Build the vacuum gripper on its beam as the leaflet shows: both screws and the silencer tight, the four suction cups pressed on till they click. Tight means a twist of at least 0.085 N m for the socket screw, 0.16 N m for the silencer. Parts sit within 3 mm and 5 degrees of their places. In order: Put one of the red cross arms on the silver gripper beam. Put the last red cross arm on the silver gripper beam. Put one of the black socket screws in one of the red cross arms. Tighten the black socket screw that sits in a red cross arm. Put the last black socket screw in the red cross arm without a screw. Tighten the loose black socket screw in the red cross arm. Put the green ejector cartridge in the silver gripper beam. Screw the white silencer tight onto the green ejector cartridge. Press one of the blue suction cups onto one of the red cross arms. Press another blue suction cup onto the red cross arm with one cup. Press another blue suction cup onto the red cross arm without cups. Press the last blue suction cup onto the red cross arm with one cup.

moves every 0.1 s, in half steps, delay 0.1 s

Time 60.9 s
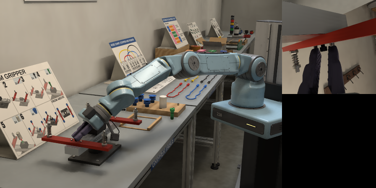C515 R447608524433560456553498416012e539563601

R509500506503502500500
R502498509509494506500
R493500508514488509500
R486496498501500502500
R482492489487514492500
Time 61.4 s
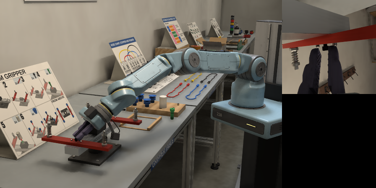C515 R447608524433560457556503417012e539562601

R491498484
R508504484497502500500
R518502494495504496500
R520502507486512491500
R515502516495504496500
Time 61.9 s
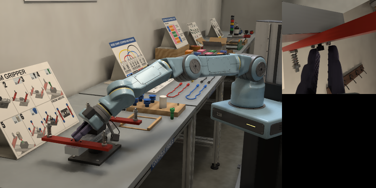C515 R447608523432560458549494413014e540566600

R501504514520482510500
R485500506522480513500
R480496493500500500500
R486496488490510493500
R502502483495504496500
